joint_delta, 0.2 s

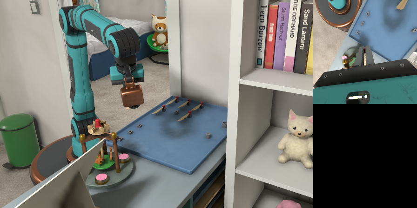R joints 30 5 89 8 105 21, 576 -260 1022, -22 27 -94, 76 65 1, 7. Camera 1266 -1148 1494, -49 76 -42, 85 52 -6

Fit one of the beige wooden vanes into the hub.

R548549422437540330494
